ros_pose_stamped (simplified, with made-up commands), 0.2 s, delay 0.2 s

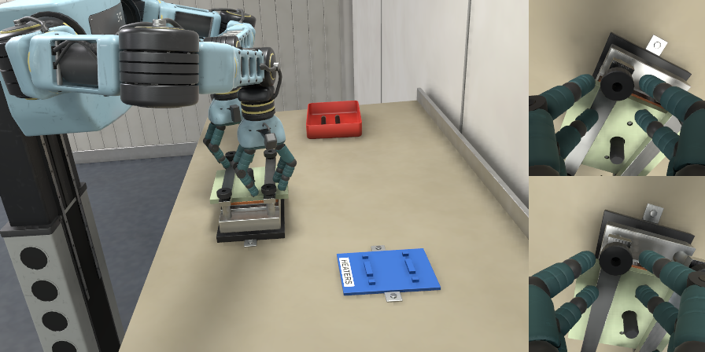R 389 -111 98, 0 0 -100, -96 -28 0, 37, tips 19 -26 131, 19 27 131, -19 26 131, -19 -26 131. L 316 30 97, -1 -1 -100, 90 43 -1, 37, tips 19 27 131, 19 -27 131, -19 -26 131, -19 26 131. Base. Camera 459 -1001 530, -7 90 -42, 99 4 -9
right_pose: {position: {x: 0.3886, y: -0.1106, z: 0.0984}, orientation: {x: 0.799, y: -0.602, z: 0.001, w: 0.001}}
right_gripper: {position: 0.0367}
right_thumb: {thumb_x: 0.0185, thumb_y: -0.0260, thumb_z: 0.1307}
right_index: {index_x: 0.0186, index_y: 0.0269, index_z: 0.1310}
right_middle: {middle_x: -0.0186, middle_y: 0.0260, middle_z: 0.1307}
right_ring: {ring_x: -0.0186, ring_y: -0.0259, ring_z: 0.1308}
left_pose: {position: {x: 0.3163, y: 0.0303, z: 0.0973}, orientation: {x: -0.532, y: -0.846, z: 0.005, w: 0.001}}
left_gripper: {position: 0.0374}
left_thumb: {thumb_x: 0.0188, thumb_y: 0.0269, thumb_z: 0.1308}
left_index: {index_x: 0.0186, index_y: -0.0267, index_z: 0.1312}
left_middle: {middle_x: -0.0186, middle_y: -0.0259, middle_z: 0.1310}
left_ring: {ring_x: -0.0186, ring_y: 0.0256, ring_z: 0.1306}
base: {forward: 0.0000, left: 0.0000, turn_left: 0.000}

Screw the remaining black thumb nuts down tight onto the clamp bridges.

right_pose: {position: {x: 0.3812, y: -0.1155, z: 0.0978}, orientation: {x: 0.923, y: -0.386, z: 0.000, w: 0.000}}
right_gripper: {position: 0.0224}
right_thumb: {thumb_x: 0.0185, thumb_y: -0.0189, thumb_z: 0.1307}
right_index: {index_x: 0.0186, index_y: 0.0184, index_z: 0.1310}
right_middle: {middle_x: -0.0186, middle_y: 0.0193, middle_z: 0.1307}
right_ring: {ring_x: -0.0186, ring_y: -0.0192, ring_z: 0.1308}
left_pose: {position: {x: 0.3231, y: 0.0361, z: 0.0967}, orientation: {x: -0.308, y: -0.951, z: 0.005, w: 0.000}}
left_gripper: {position: 0.0223}
left_thumb: {thumb_x: 0.0189, thumb_y: 0.0205, thumb_z: 0.1308}
left_index: {index_x: 0.0186, index_y: -0.0182, index_z: 0.1311}
left_middle: {middle_x: -0.0186, middle_y: -0.0175, middle_z: 0.1310}
left_ring: {ring_x: -0.0186, ring_y: 0.0189, ring_z: 0.1311}
